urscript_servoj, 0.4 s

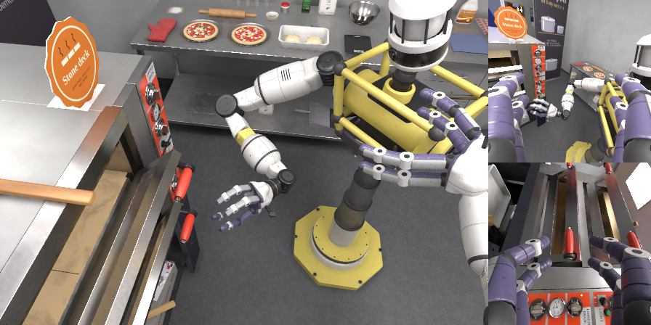R joints 60 35 -99 121 -43 -91 89, 753 -146 942, 99 2 14, -14 15 98, 90, tips 30 -58 235, 29 58 235, -29 58 235, -29 -58 235. L joints 76 43 -8 114 -55 80 -80, 448 218 1528, 7 -98 -20, -98 -10 15, 202, tips 30 117 235, 29 -117 234, -29 -117 234, -29 117 234. Torso joints 589. Camera 1087 475 2109, -37 -52 -77, -81 58 0
servoj([1.0470, 0.6069, -1.7215, 2.1178, -0.7473, -1.5884, 1.5558]) # right
rq_move(141) # right
set_thumb([0.030, -0.058, 0.235]) # right
set_index([0.029, 0.058, 0.235]) # right
set_middle([-0.029, 0.058, 0.235]) # right
set_ring([-0.029, -0.058, 0.235]) # right
servoj([1.3239, 0.7523, -0.1322, 1.9964, -0.9618, 1.3937, -1.3989]) # left
rq_move(0) # left
set_thumb([0.030, 0.117, 0.235]) # left
set_index([0.029, -0.117, 0.234]) # left
set_middle([-0.029, -0.117, 0.234]) # left
set_ring([-0.029, 0.117, 0.234]) # left
set_torso([0.589])

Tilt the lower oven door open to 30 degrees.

servoj([1.0273, 0.5907, -1.7334, 2.1376, -0.7812, -1.6344, 1.5394]) # right
set_thumb([0.030, -0.057, 0.234]) # right
set_ring([-0.029, -0.058, 0.234]) # right
servoj([1.3257, 0.7520, -0.1332, 1.9950, -0.9617, 1.3946, -1.3987]) # left
